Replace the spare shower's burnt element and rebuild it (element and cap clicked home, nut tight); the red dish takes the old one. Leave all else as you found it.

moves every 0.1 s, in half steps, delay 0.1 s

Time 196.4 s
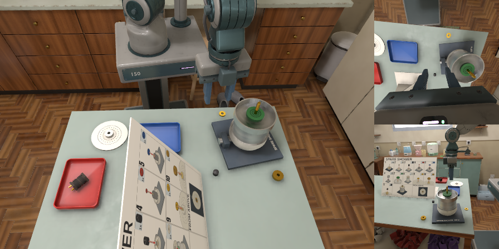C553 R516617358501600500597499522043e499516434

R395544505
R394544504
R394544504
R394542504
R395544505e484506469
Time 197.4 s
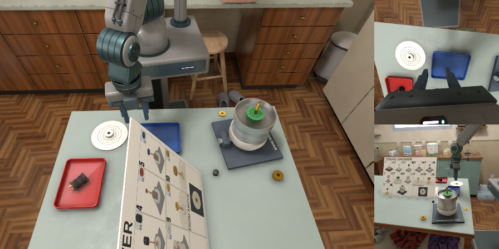C553 R465638360501600500597499522043e487517420

R401542503
R420540504
R442536501
R467534500
R483532501
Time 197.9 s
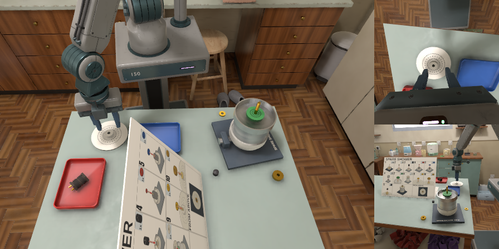C553 R444649360500600501597500522043e477523406

R496520500
R500508500
hold
R500500500
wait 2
R497512501e504508490
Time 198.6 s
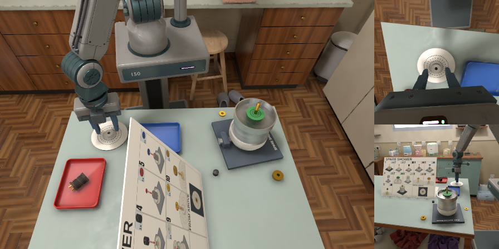C553 R443652360500600500597500522043e477524404

R497524501
R498528499
R500524500
R500516500
hold
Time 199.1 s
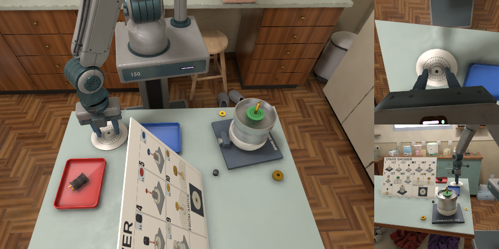C553 R443657360500600500597500522043e476527400

R500502500
hold
R500500500500500500477
hold
hold
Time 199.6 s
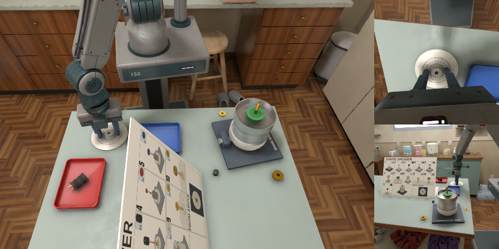C553 R443658360500600500597500522027e476527399

hold
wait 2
R500482500
R504464500
R526448500
R552442500
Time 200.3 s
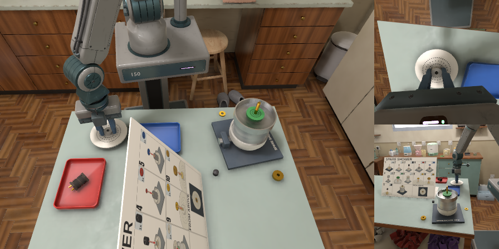C553 R445652360500600500597500522025e478524404

R580444496
R596448497
R604452497e545480557
R604454497e538482555
R605454495e532484551
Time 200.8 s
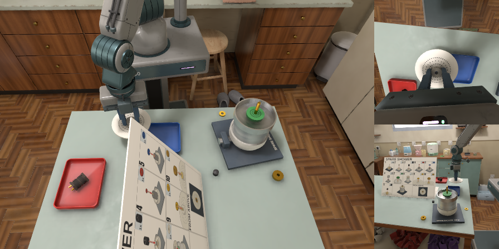C553 R468639359499600500597501522025e488518419

R603454494e525488547
R603452494499500497500e523490543
R604454497
R604452497
R603452494
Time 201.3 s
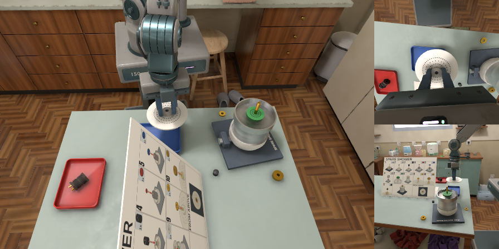C553 R495626359500600500597500522025e494515430

R603452494
R602454496
R604454497
R604454497e536512511
R605452495
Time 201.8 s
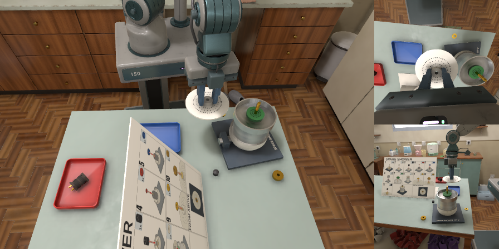C553 R521614358500600500597500522025e501516434

R602452496
R596456494
R588464496
R570484497
R549504498
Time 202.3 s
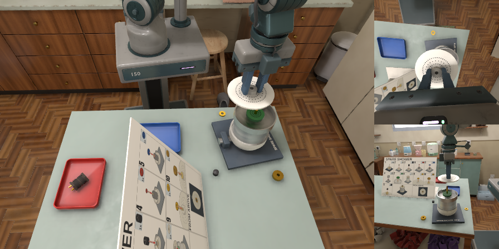C553 R545605357500600500597500522025e509521434

R527522498
R513532499
R503526499
R500516500
R500508500
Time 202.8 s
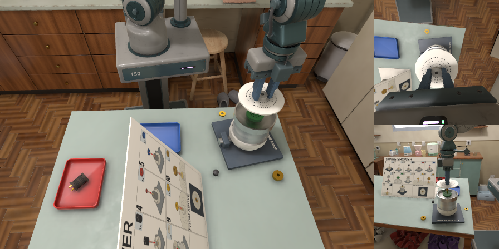C553 R549611357500600500597500522025e513523433

R500504500
hold
hold
hold
R500506500
R500512500
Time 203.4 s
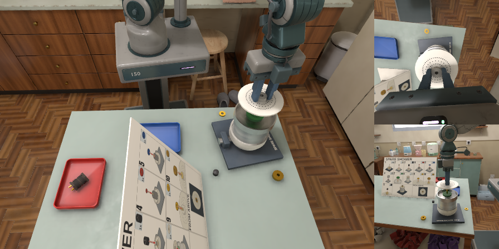C553 R549611357500600500597500522025e513523433

R498514499
R498510499
R500510500
R500510500
hold
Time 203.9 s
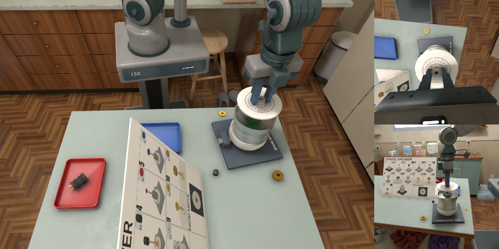C553 R549615357500600500597500522025e514524432

hold
hold
R500510500e511506502
R500522500
R500534500
R500536500
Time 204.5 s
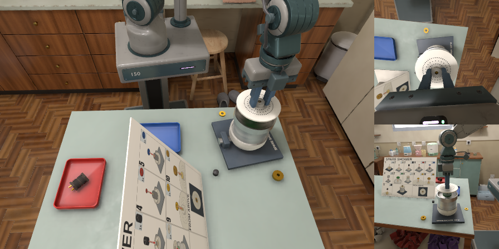C553 R549618357500600500597500522025e516526431

R500532500
R500524500
R500514500
R500506500
hold
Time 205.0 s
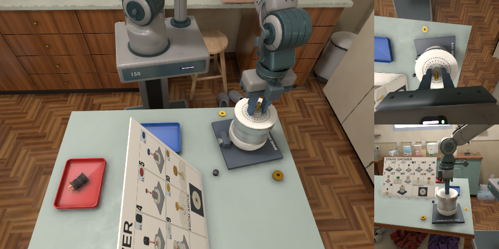C553 R548625357500600500597500522025e518527430

hold
R500502500500500500518
hold
hold
hold
